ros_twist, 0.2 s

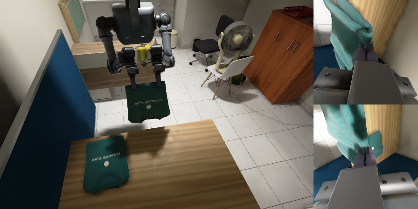R 627 -78 1194, 58 3 -81, 82 0 58, 7. L 626 82 1193, 57 -4 -82, 82 0 57, 8. Base. Camera 1363 -80 1838, -65 13 -75, 19 98 1

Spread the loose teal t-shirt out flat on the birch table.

right_twist: {linear: {x: 0.000, y: 0.000, z: 0.000}, angular: {x: 0.00, y: 0.00, z: 0.00}}
right_gripper: {position: 0.000}
left_twist: {linear: {x: 0.000, y: 0.000, z: 0.000}, angular: {x: 0.00, y: 0.00, z: 0.00}}
left_gripper: {position: 0.000}
cmd_vel: {linear: {x: -0.109, y: 0.110}, angular: {z: 0.01}}
